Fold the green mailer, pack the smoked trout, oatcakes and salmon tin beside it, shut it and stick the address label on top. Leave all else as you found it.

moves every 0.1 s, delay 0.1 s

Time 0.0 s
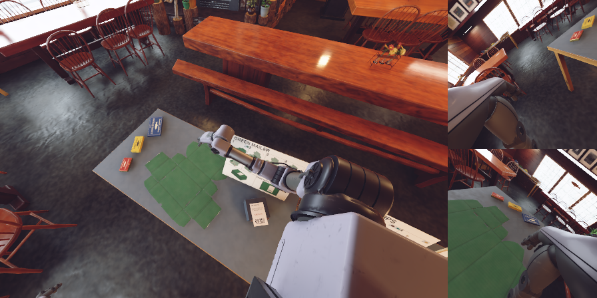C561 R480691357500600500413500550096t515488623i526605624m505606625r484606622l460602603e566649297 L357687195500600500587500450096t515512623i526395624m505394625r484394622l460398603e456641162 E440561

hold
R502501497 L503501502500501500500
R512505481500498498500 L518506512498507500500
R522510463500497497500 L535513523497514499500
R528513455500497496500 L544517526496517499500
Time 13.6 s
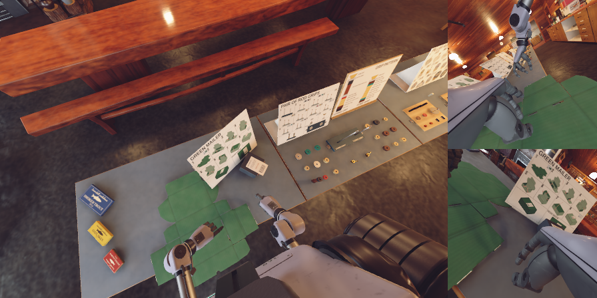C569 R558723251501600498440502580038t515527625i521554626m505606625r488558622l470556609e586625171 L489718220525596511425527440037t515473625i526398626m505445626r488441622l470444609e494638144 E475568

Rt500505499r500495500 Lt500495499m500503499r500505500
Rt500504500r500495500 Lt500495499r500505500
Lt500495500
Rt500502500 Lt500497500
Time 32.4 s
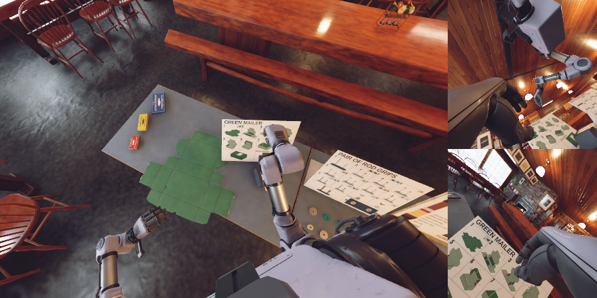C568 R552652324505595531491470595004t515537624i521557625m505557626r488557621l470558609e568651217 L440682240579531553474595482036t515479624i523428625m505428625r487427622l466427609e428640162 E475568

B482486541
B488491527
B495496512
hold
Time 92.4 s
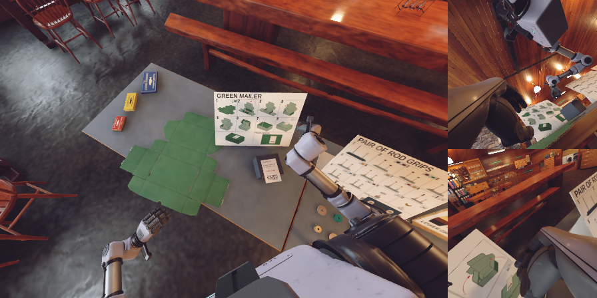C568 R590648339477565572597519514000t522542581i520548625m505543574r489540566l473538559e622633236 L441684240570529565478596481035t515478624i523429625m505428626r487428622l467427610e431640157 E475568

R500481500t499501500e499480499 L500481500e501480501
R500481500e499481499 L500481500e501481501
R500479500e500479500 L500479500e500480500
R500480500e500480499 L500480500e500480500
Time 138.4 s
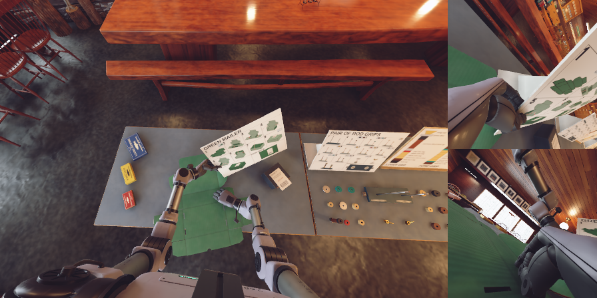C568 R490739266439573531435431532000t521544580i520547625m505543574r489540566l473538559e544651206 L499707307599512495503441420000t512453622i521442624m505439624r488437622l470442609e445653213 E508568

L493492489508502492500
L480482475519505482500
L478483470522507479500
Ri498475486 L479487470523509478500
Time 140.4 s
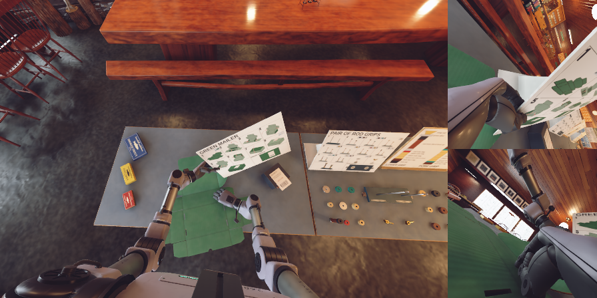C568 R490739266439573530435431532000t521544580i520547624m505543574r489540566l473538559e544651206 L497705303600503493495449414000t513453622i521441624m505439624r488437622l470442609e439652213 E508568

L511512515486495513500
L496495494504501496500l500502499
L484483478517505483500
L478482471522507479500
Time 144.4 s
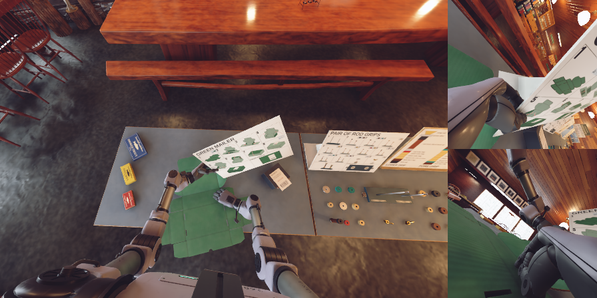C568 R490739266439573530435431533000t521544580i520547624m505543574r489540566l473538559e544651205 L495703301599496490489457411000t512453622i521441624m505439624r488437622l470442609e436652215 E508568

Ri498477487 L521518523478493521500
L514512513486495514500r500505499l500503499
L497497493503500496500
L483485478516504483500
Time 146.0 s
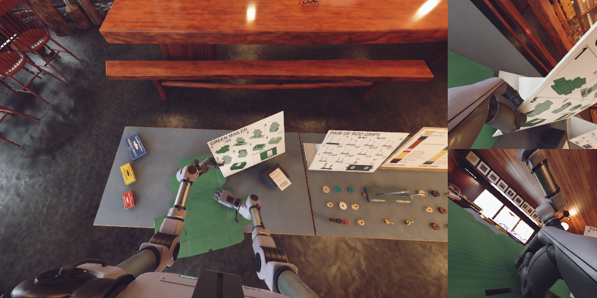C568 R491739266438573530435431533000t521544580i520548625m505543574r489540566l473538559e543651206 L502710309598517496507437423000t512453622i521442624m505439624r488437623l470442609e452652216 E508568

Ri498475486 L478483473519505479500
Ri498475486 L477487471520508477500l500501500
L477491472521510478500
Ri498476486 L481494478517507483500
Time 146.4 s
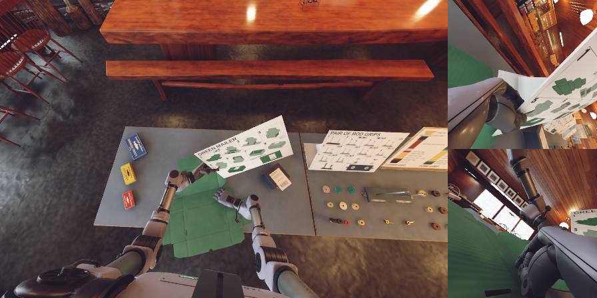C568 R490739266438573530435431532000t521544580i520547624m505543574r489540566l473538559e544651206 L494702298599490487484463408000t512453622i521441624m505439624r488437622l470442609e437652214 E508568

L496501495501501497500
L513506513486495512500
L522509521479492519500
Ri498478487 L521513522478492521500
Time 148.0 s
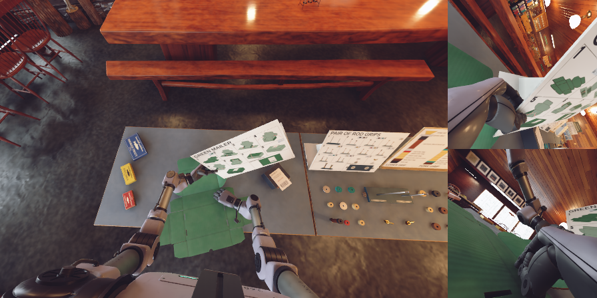C568 R490739266439573530435431533000t521544580i520546624m505543574r489540566l473538559e544652205 L494703299599492488486461409000t512453622i521442624m505439624r488437622l470442609e434652216 E508568

L520516523478493521500
Ri498477487 L519517522479494520500
L507506506492497507500
Ri498477487 L491491486510502490500
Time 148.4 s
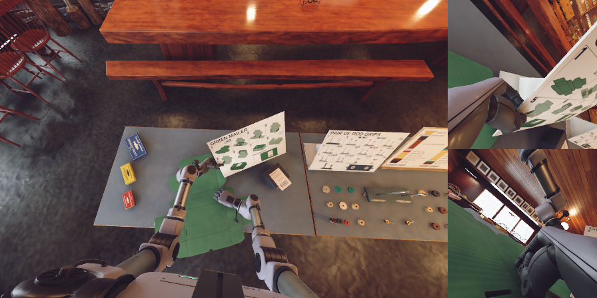C568 R490739266439573530435432533000t521544580i520547624m505543574r489540566l473538559e543651205 L502710309598517496508436423000t512453622i521442624m505439625r488437622l470441609e451652216 E508568

L480483476519505480500
L478486472520507478500
L478490472520508478500
Ri498478487 L478493473520509479500t509470481l499501500
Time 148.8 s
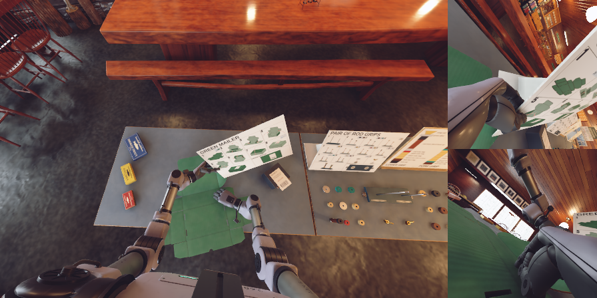C568 R490739266439573530435432533000t521544580i520546624m505543574r489540566l473538559e544652205 L495703300599493489487460409000t512453622i521442624m505439625r488437622l470442609e439652213 E508568

L489498487508504491500
L507504507491497507500
L520508519481493517500
L521512522478492520500
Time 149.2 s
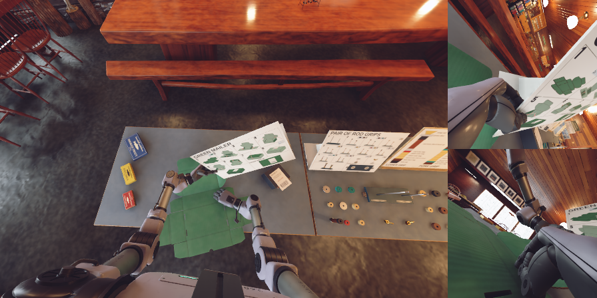C568 R491739266439573530435431533000t521544580i520547624m505543574r489540566l473538559e544652205 L494702299599490487484463408000t513453622i521442624m505439624r488438622l470442609e434652217 E508568

Ri498477487 L520515522478492521500
L521518523478493521500
Ri498476487 L516514518483495516500
Ri498476487 L507506508492498508500
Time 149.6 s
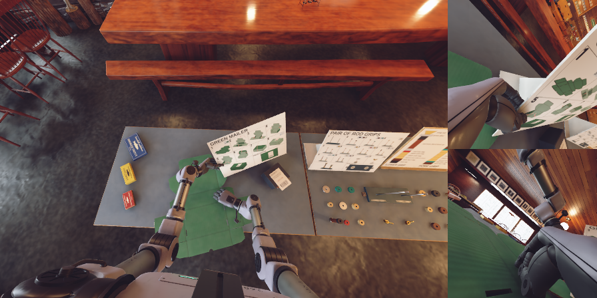C568 R491739266439573530435431533000t521544580i520548625m505543574r489540566l473538559e544651206 L502710309598518496509436424000t513453622i521442624m505439624r488437622l469441609e451652216 E508568

hold
Ri498477488
hold
Ri498478488
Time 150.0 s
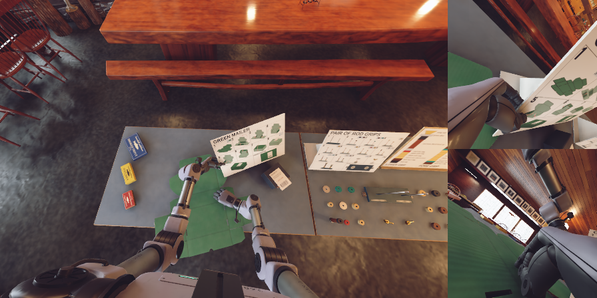C568 R490739266439573530435432533000t521544580i520546624m505543574r489540566l473538559e544651206 L503711310597522496512434426000t512453622i521442624m505439624r488437622l469441609e455652218 E508568

Ri498479488
hold
hold
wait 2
R503503496
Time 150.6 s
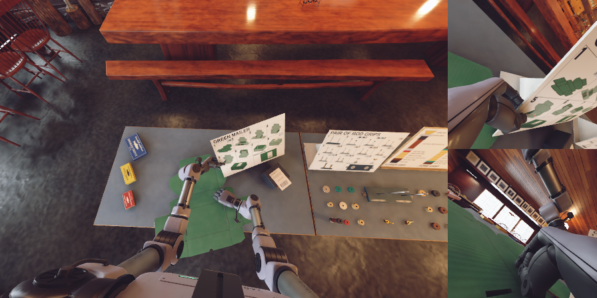C568 R491739266439573530435432533000t521544580i520547625m505543574r489540566l473538559e544651206 L503711310597522496512434426000t512453622i521442624m505439624r488437622l469441609e455652218 E508568

R503497496 L499499500499499499500
R502497496i498479488 L493499500499495499500
Ri499484490 L487499502500491499500
Ri499488492 L484499503500490500500
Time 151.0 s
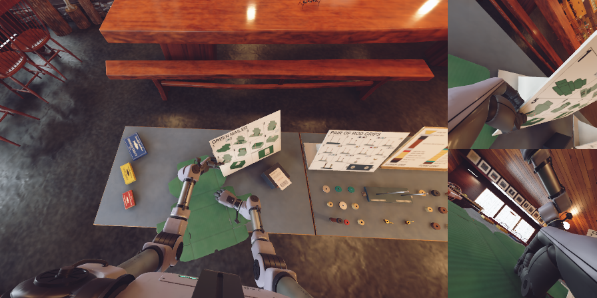C569 R491737265440574530434433533000t521544580i520536619m505543574r489540566l473538559e542652201 L502711311598522499514433427000t513453622i521442624m505439624r488437622l470442609e455652217 E508568

R501502499i499490493 L485499502500490500500
Ri499491494 L491499501500494499500
R501504498 L497499501
R501509499i500494497
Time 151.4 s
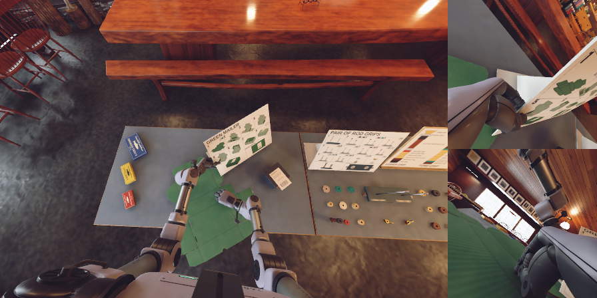C569 R491737265440574530434433533000t521543581i519535618m505543574r489540566l473538559e542652201 L496711312597523511524434429000t513454622i521442624m505439624r488438622l470442609e453652212 E508568

R501515499i500495498
R500515499i500497498
Ri500496498
Ri500496498
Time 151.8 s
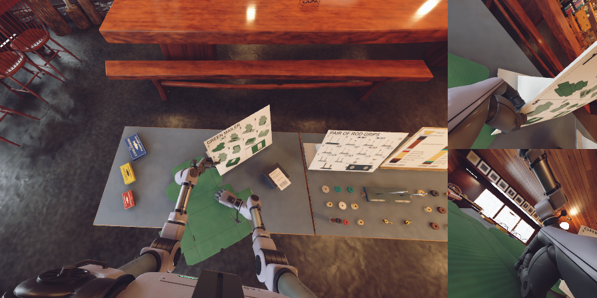C568 R492738266439573530434432533000t521543581i520542623m505543574r489540566l473538559e543652204 L496711312597523511524434429000t512454622i521442624m505439624r488437622l469441609e453652212 E508568

hold
Ri500495498
Ri500495498
hold
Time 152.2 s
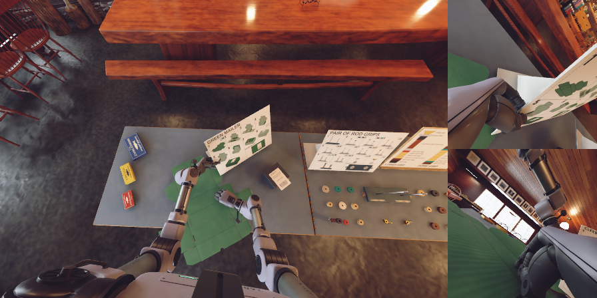C568 R492738266439573530434432533000t521544581i520545624m505543574r489540566l473538559e544652204 L496711312597523511524434429000t513454622i521442624m505439624r488437622l469441609e453652212 E508568

hold
Ri500495498
Lt507469480i499516493m500509496
L498499498
Ri500496498 L494495490506501493500
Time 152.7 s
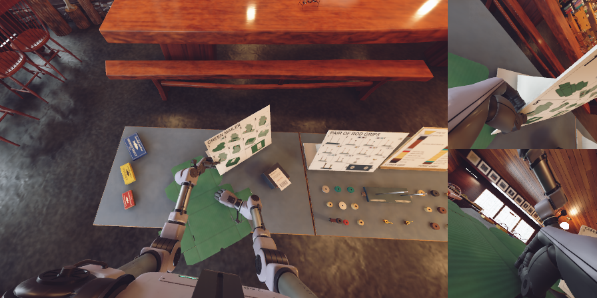C568 R492738266439573530434432533000t521544580i520546624m505543574r489540566l473538559e544652204 L496711312597523511524434429000t513454622i521442624m505439625r488437622l469441609e453652212 E508568

L489488480515504486500
L485485474520505484500
Ri500495498 L485485472521505483500
Ri500495498 L485489470521507483500
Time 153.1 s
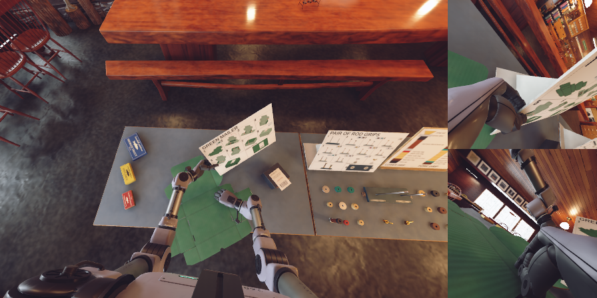C568 R492739266439573530434432533000t521544580i520545624m505543574r489540566l473538559e544652204 L493706306599507509511447416000t512454622i521442624m505439624r488438622l469441609e443652207 E508568

L483491469522510483500
Ri500496498 L482493470521510484500
Ri500497499 L491498487507503493500
L504505509489496505500
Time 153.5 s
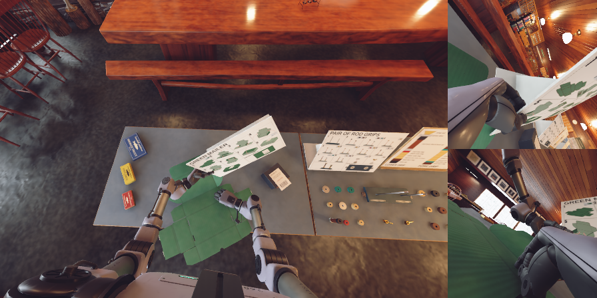C568 R492739266439574530434432533000t521544580i520545624m505543574r489540566l473538559e544652204 L487700294598483496492477403000t512454622i521442624m505439624r488438622l469441609e429651211 E508568

R497510496 L513508522479493512500
Ri500498499 L513512524476493514500
L512515523476493514500
L512518524476494515500
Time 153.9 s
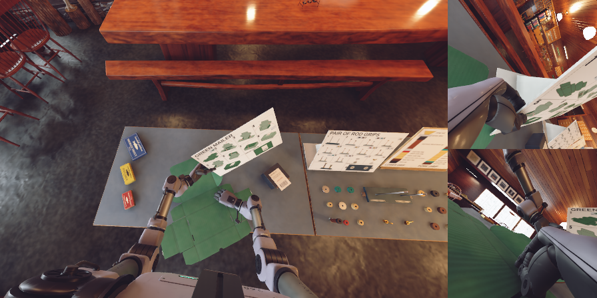C568 R492739266439573530434432533000t521544581i520547625m505543574r489540566l473538559e544652204 L491703303600497506504456410000t512454622i521442624m505439624r488438622l469441609e436652207 E508568

L509514517482496511500
L499501497498499500500
L489488479514503489500
L484484471521505484500
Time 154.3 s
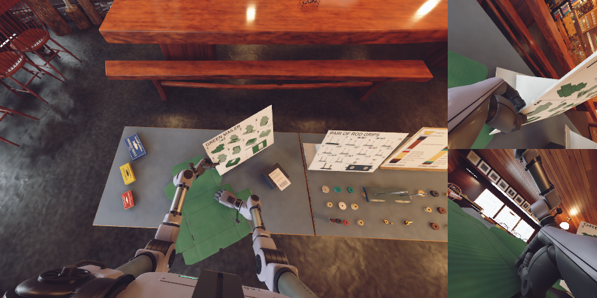C568 R492739266439574530434432533000t521544580i520547624m505543574r489540566l473538559e543652204 L495708309599512510516440421000t512454622i521442624m505439624r488437622l469441609e447653210 E508568

L484488468522507483500
L483491468522509483500
L481493469522510484500
L489498484510504492500
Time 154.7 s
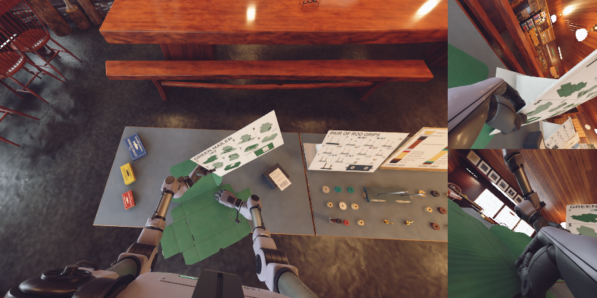C568 R492739266439573530434432533000t521544580i520547624m505543574r489540566l473538559e544652204 L490702299600491502499464407000t512454622i521442624m505439624r488437622l469441609e432652209 E508568

Ri500498499 L502504507491497504500
Ri500499499 L513508521479493511500
Ri500499499 L514511524476492514500
Ri500500499 L512515524476493515500
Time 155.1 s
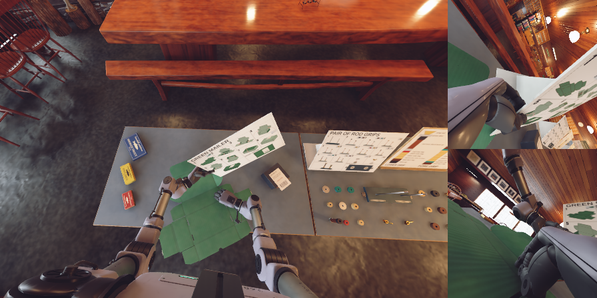C568 R492739266439573530434432533000t521544580i520547624m505543574r489540566l473538559e544652204 L490702299600490502499464407000t512454622i521442624m505439624r488438622l469441609e433652208 E508568

Ri500501500 L511517524477494515500
L509515520480495512500
Ri500501500 L500502500497499501500
L490489481514503490500
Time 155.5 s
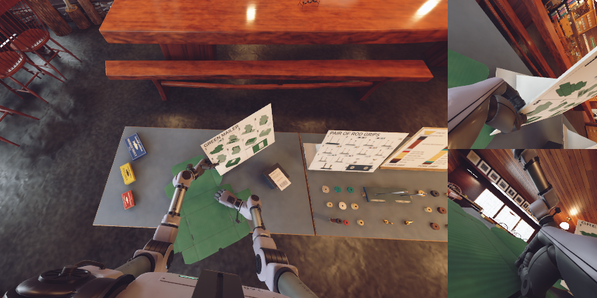C568 R492739266439574530434432533000t521544580i521549625m505543574r489540566l473538559e544652204 L495709310598514510517438423000t512454622i521442624m505439624r488438622l469441609e448652211 E508568

Ri500500499 L483484471521505485500
L484487469521506484500
L484490470521508484500
L482492469523510484500
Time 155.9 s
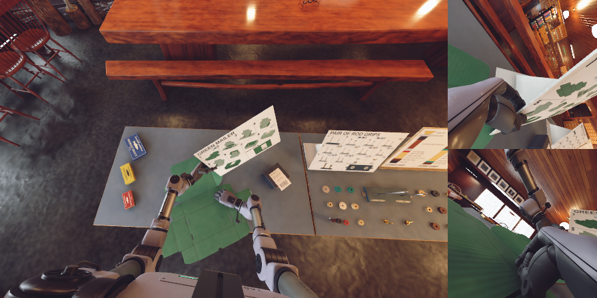C568 R492739266439573530434432533000t521544580i521549625m505543574r489540566l473538559e544652205 L491703301600495505503459409000t512454622i521442624m505439624r488438622l469441609e436652207 E508568

L487496481513506490500
L500503504494498502500t509469481l501503499
L511507521481494511500
Ri500500499 L514510525476492514500
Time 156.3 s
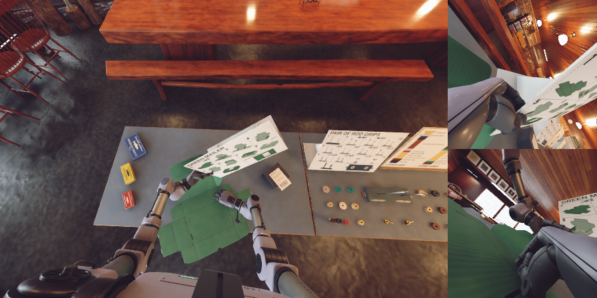C568 R492739266439573530434432532000t521544580i521550625m505543574r489540566l473538559e544652205 L487700294598483496492477403000t512454622i521442624m505439624r488438622l469441609e430651210 E508568

L512514525476493515500m500508497r500506498l500501500
L512516525477494515500
Ri500499499 L510516522479495513500
Ri500499499 L502504505493498503500
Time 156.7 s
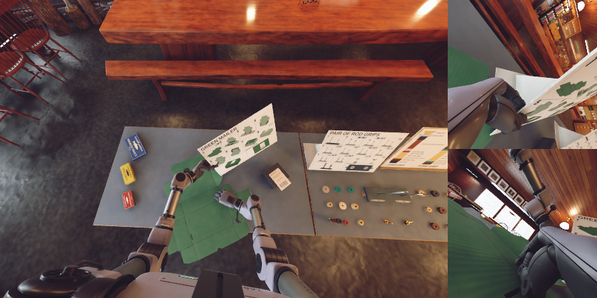C568 R492739266439573530434432532000t521544580i521551626m505543574r489540566l473538559e544652205 L493706306600505508510447416000t513454622i521442624m505439624r488438622l469441609e444653209 E508568

Ri500498499 L491490484511502491500
L484483473520504486500
L484485471522506484500
Ri500498499 L484489470522509484500
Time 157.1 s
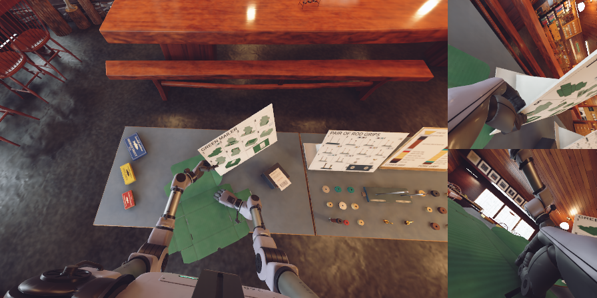C568 R492739266439573530434432532000t521544580i521551626m505543574r489540566l473538559e544652205 L493705304600502508508450414000t512454622i521442624m505439624r488438622l469441609e440652207 E508568

L482492470522510484500
Ri500497499 L486495479516506489500
L498501500498499500500
L510506518482495509500
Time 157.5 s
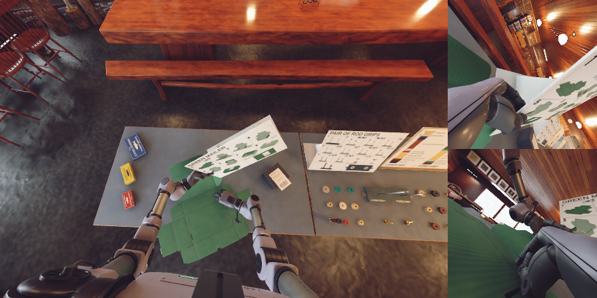C568 R492739266439573530434432532000t521544580i521551626m505543574r489540566l473538559e544652205 L487700293598482495492479403000t512454622i521442624m505439624r488438622l469441609e429651212 E508568

Ri500497498 L514509525476492514500
Ri500496498 L512512525477493515500
L512516525477494515500
L512517526477494514500
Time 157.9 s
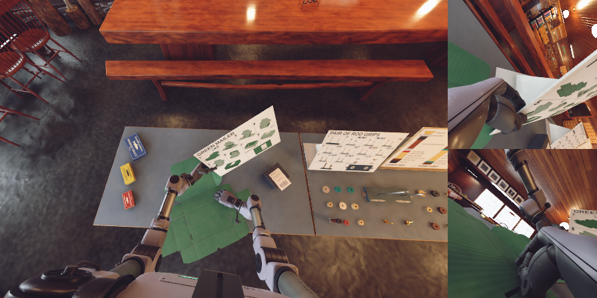C568 R492739266439573530434432532000t521544580i521551626m505543574r489540566l473538559e544652205 L492704302600497506504455411000t513454622i521442624m505439624r488438622l469441609e439652207 E508568

Ri500495498 L505507510489497506500
L494492488508501494500
L486484475519504486500
L484484471522506484500
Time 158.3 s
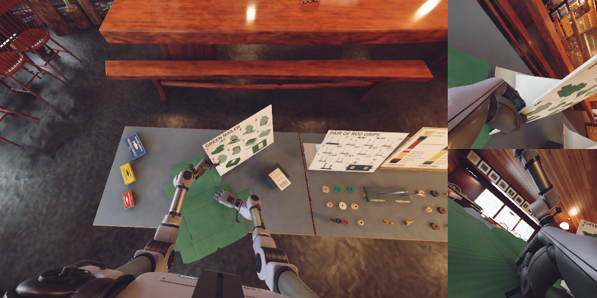C568 R492739266439573530434432532000t521544580i521551626m505543574r489540566l473538559e544652205 L495708308599510510514442419000t512454622i521442624m505439624r488438622l469441609e446652209 E508568

Ri500495498 L484488470522508484500
L483491470522509484500
L484493475519508486500
L495500496502501497500
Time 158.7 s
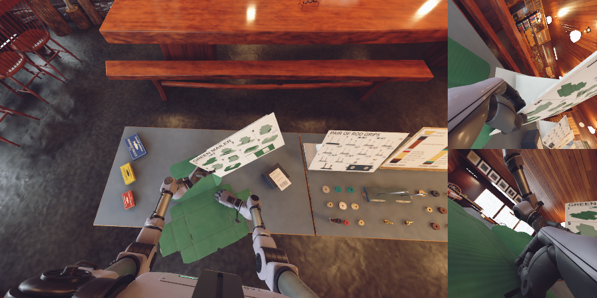C568 R492739266439573530434432532000t521544580i521550626m505543574r489540566l473538559e544652205 L489701296599486498494472404000t513454622i521442624m505439624r488438622l469441609e431651210 E508568

L508505516485495508500
L515508525477492513500
L514512525476492515500
L512515525476493515500
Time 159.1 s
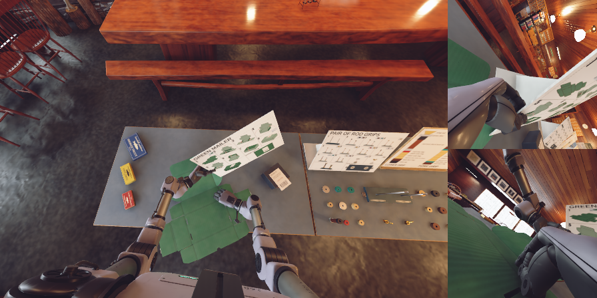C568 R492739266439573530434432532000t521544580i521550625m505543574r489540566l473538559e544652205 L491703300600493504501461408000t513454622i521442624m505439624r488438622l469441609e435652208 E508568

L512517526476494515500
L506509513
L496495493505500496500
L487485477518503487500
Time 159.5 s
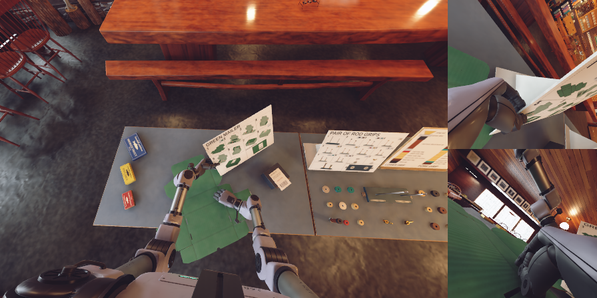C568 R492739266439573530434432532000t521544580i521551626m505543574r489540566l473538559e544652205 L496709310599514510517438423000t512454622i521442624m505439624r488438622l469441609e448652211 E508568

Ri500494497 L484483472521505484500
L485487471522508484500
L484490471522509485500
L483492473521508485500
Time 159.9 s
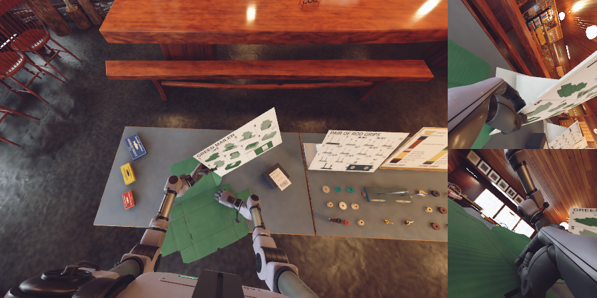C568 R492739266439573530434432532000t521544580i521550625m505543574r489540566l473538559e544652205 L491702299600492503500462407000t513454622i521442624m505439624r488438622l469441609e434652208 E508568

L493498491506503495500
L506504513487496507500
L515507524478492512500t507468480l502502499
L514511526476492514500
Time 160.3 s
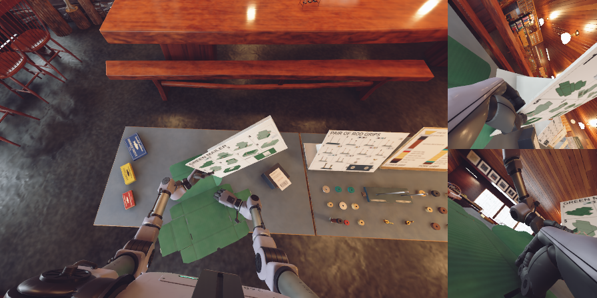C568 R491739266439573530434432532000t521544580i521550625m505543574r489540566l473538559e544652205 L489701296599487499495470405000t513454622i521442624m505439624r488438622l469441609e431652210 E508568

L512514526476493515500i499515494l502502500
L512516525477494515500t508468480l501501500
L511514521480494513500
L505507512489496507500i499516493l502502499
